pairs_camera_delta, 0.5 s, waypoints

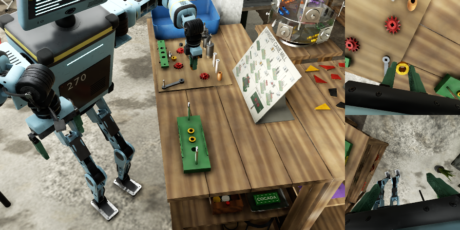R -310 74 822, 4 71 71, -63 57 -53, 110. L 105 -251 1462, 4 70 71, 31 67 -68, 28. Base. Camera 1012, -4 -71 -71

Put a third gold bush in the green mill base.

R: position x=+0 y=+0 z=+0 rotation rx=+0.0 ry=+0.0 rz=+0.0 | L: position x=+6 y=+112 z=-160 rotation rx=+0.9 ry=+18.0 rz=+17.7 grip=-28
